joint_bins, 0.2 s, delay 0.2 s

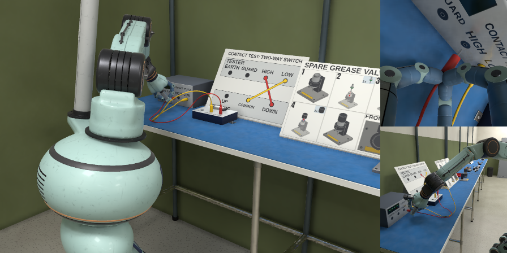R joints -67 69 51 -58 44 151, 383 673 42, 62 18 -77, 59 -75 30, 1, tips 0 -9 133, 7 3 130, -7 6 133. Torso joints 265. Base. Camera -330 -1081 513, 40 86 -30, 91 -42 0

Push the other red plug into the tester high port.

130 130 125 128 127 127 0 128 128 128 128 128 128 128 128 128 128 128 128 128
